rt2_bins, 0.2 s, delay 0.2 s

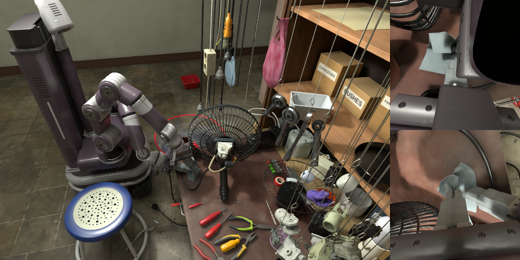R 424 -349 60, 43 -9 -90, -88 20 -44, 2. L 406 -334 19, 87 -27 -41, -30 -95 -1, 0. Camera 280 -1108 915, 16 75 -64, 98 -20 0

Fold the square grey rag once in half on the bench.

0 128 128 128 128 128 128 255 123 130 135 128 128 122 255
